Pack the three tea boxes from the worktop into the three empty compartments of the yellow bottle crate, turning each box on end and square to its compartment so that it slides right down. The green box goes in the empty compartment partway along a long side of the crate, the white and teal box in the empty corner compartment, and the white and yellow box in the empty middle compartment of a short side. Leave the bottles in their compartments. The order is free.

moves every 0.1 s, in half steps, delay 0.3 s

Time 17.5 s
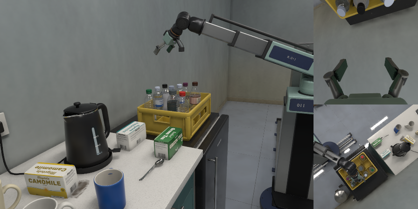C517 R505523581450570551430502429096e557493550

hold
R501500487499500502500
R503502469497498503500
R505508439488502508500
R506514413476510515500
R507522400463522525500
R508528398449534530500
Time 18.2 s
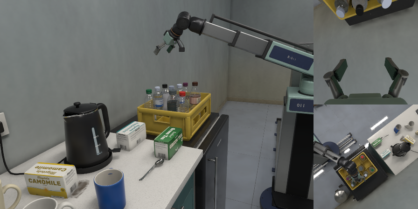C517 R506523578449570550430500428096e557493549

R508530409441544533500
R506530419435550532500
R504528427433554531500
R505526434432556529500
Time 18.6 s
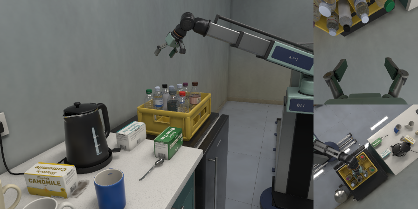C517 R507527563445572542423476441096e561495540

R506524437432556524500
R505524439433558523500
R506524437432558520500
R505526439433560518500
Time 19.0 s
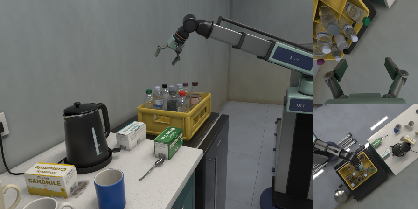C517 R508531551443576531418447480096e563497535

R505526439432560515500
R505526441433560512500
R505526439432562509500
R505526439431562506500
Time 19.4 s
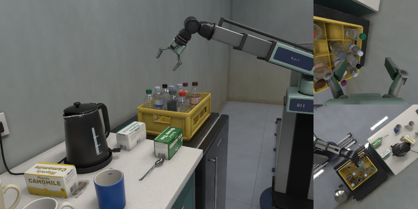C517 R509536541443579520426439528096e564499532

R507528440432562505500
R507528440434562501500
R507528442433564498500
R507528442434564495500
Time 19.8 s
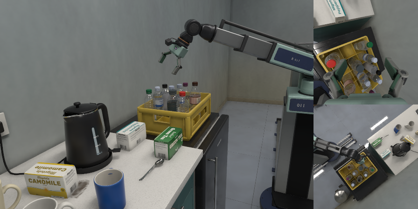C517 R509540531443582509446455571096e565501528

R508528442435564493500
R509528441436564491500
R509528441436566487500
R509530441437566485500
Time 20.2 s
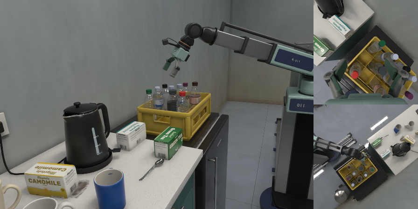C517 R511544522445584498477487596096e565504526

R508530442438566483500
R510530443438566481500
R509528445440566477500
R509530445442566474500
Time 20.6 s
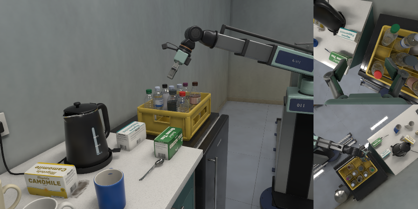C517 R512549512448585487513522597096e565508523

R508532444442566472500
R509532445443566470500
R509532445444566468500
R509532445445564467500
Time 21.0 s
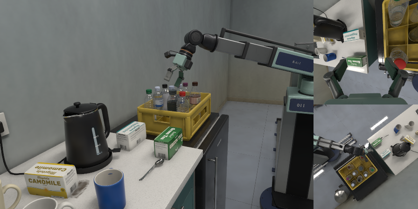C517 R513554503452585477550547572096e564512520

R509534447447564463500
R509536447449564462500
R509540447451564458500
R509546445452564455500
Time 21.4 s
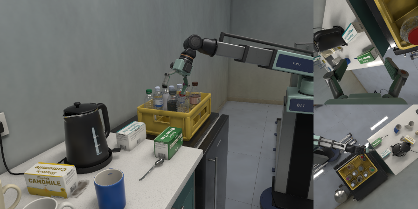C517 R515559494457584467579552532096e563517517

R506554443455562454500
R506560443460558453500
R501570448469548457500
R497574457477538463500
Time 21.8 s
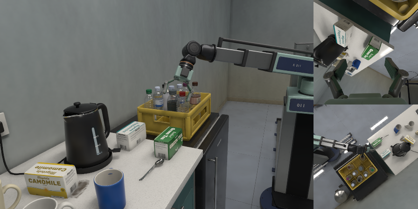C517 R516566485464583458593535488096e561523514

R495572467484526471500
R494562475492514479500
R496546485495506487500
R497526492499502493500
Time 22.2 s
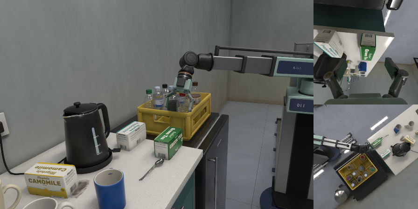C517 R516577477471583452591508459096e558532510

hold
hold
hold
R500502500
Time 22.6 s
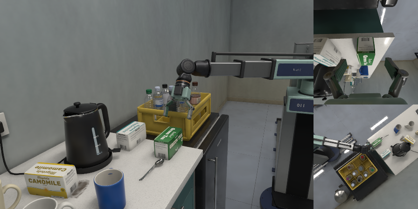C517 R516584475475584451589500455096e554539508

R496516494
R493534486
R490556478500502500500
R487572475
R489578475
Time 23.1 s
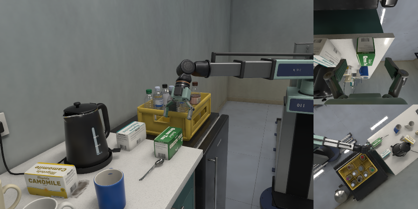C517 R516585474476584451589500455096e554539507

R488572477
R492558483
R494542489
R497530492
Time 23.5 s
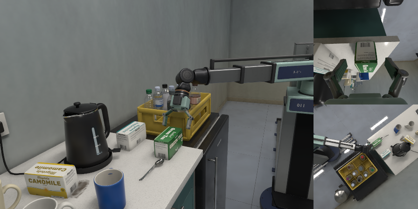C517 R514595471475584452589500455096e552548504

R498520495
hold
hold
hold
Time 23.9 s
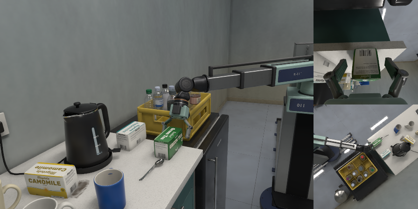C517 R513603468475584452589500455096e551555502

hold
R500500500500500500465
hold
hold
hold
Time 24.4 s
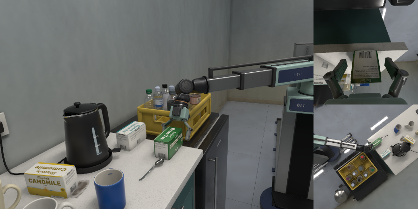C517 R512605468475584452589500454096e551556502

hold
R500502500
hold
hold
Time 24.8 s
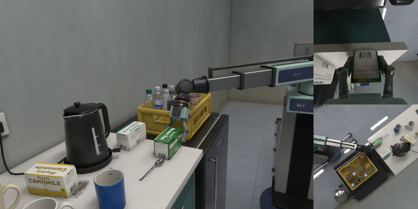C517 R512605468475584452589500454065e551556502

R500482500
R501456503501498503500
R507420510503494508500
R512388518507490514500
R517368530513484525500
R520356538519476537500
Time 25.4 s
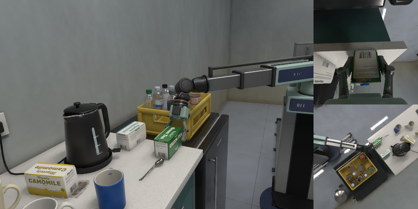C517 R512603468475584452589500455064e551554502

R523356546526470545500
R525360551533466550500
R526366555539464550500
R527370562543464550500
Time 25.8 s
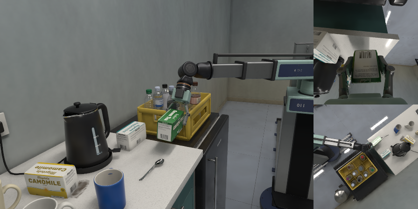C517 R515583472469584455592514463064e556538504

R527376571549464548500
R530382579553466548500
R531392588557468543500
R532400595561470540500
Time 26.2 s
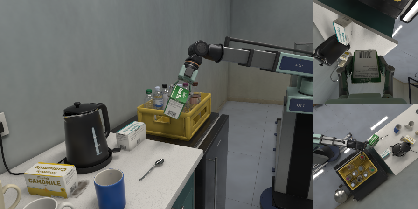C517 R519561481454581464589544487064e568520507

R531408602565472536500
R531416606569474533500
R532424613574476526500
R534434616575478523500
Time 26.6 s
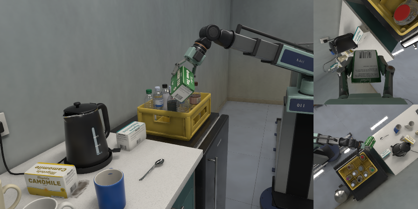C517 R524543495440577479574564520064e581507512

R534444620578480517500
R535460623580482512500
R535486623581484506500
R533516618579488500500
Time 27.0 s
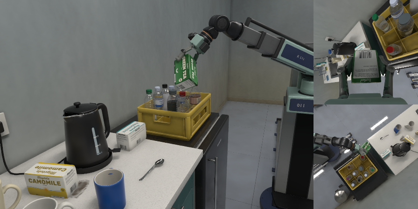C517 R529530512429570499558560555064e592500517

R527558596571490497500
R520594568562494493500
R511610540547496493500
R507608519533498495500
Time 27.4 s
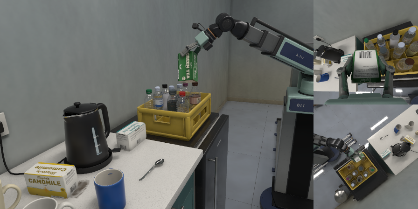C517 R534526532424562521549531581064e600501523

R503590508
R503568503510500498500
R502542501
hold
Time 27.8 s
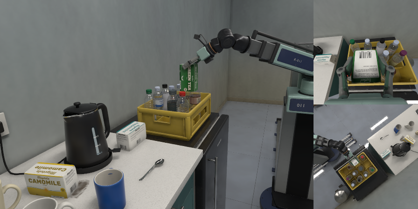C517 R537541541425555537547504588064e603518524

R501508498
hold
hold
hold
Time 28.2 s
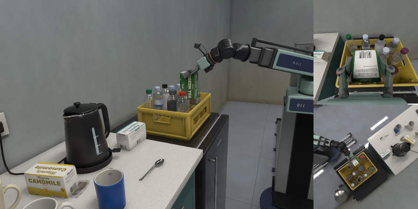C517 R537550541426554539547500588064e603525523

R500514500
R498532499
R498552499
R500568500
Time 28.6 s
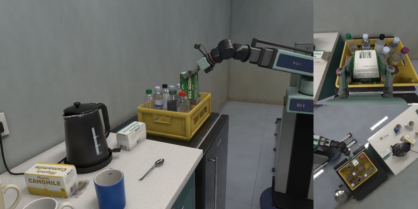C517 R537550541426554539547500588064e603526523

R500586500
R500602500
R500614500
R502618501
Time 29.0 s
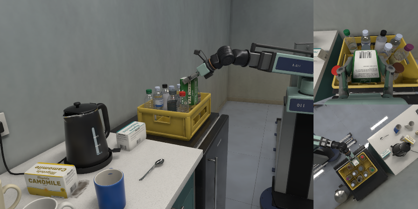C517 R537559541426554539547500588064e603531523

R503612499
R503600499
R503578499499500497500
R502558501
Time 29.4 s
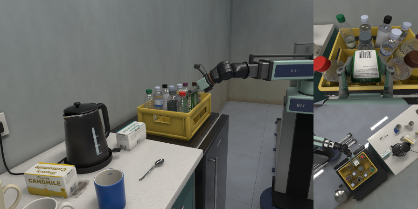C517 R536577541426554540547500588064e603546523

R500538500
R500528500
R503518499
R503512499
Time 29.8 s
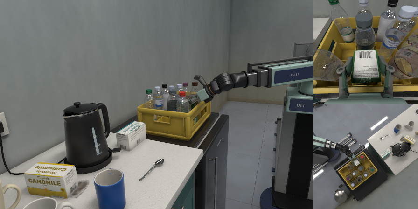C517 R537590541426554540547500588064e603557523

R503508499
hold
hold
R500500500500500500500
hold
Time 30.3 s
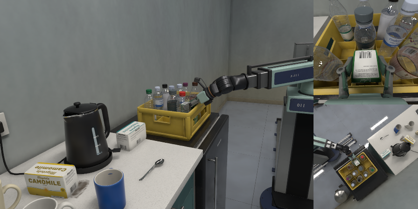C517 R536592541426554540547500588064e603560523

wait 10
R500500500500500500517
hold
hold
hold
hold
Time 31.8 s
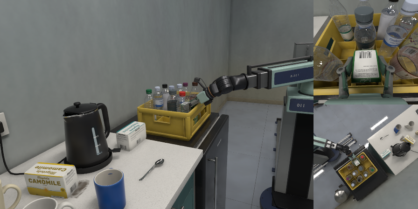C517 R536592541426554540547499588065e603560523

hold
R508486497499498502500
R517466492503494503500
R527434484510488502500
R534408478522480501500
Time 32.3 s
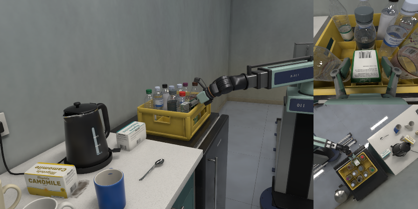C517 R536592541426554540547499588081e603560523

R536392474536468494500
R533388471549460489500
R524394465558454482500
R514404458564450478500
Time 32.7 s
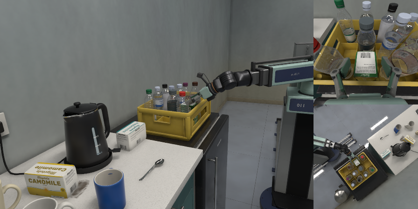C517 R540584539423551538542496591081e608554522

R501418450565448477500
R487432441566448475500
R470452434567446473500
R457470430566448470500
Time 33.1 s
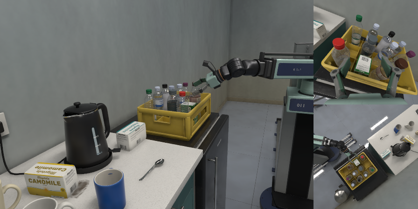C517 R544566534419548533518466592081e615542520

R448484431566448470500
R443494433564448470500
R441504436564446470500
R437508439564446470500
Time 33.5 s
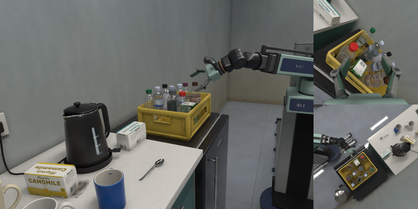C517 R541557524417549527485434574081e612534515

R437512441564446470500
R436516443564446470500
R434518446564444470500
R433520450562444469500
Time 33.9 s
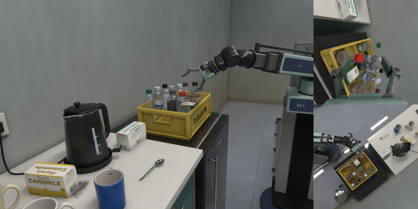C517 R531557513419554522456419538081e601531508

R430520451561442471500
R429520453559442472500
R432520456556442473500
R434518462553446475500
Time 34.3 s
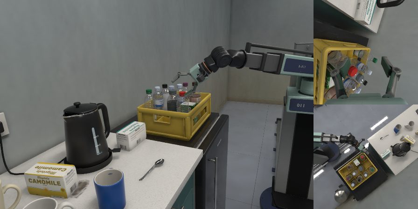C517 R521560504423561518437423492081e588530502

R442518468545450478500
R451516473539458482500
R461514480531466485500
R470510484523474488500
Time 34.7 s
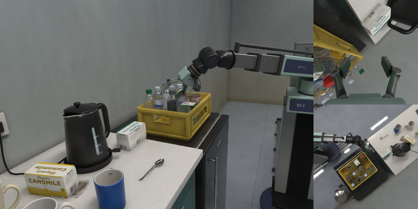C517 R510563497427567515436442449081e574529496

R481506489514484493500
R491504496506492496500
hold
R500500500
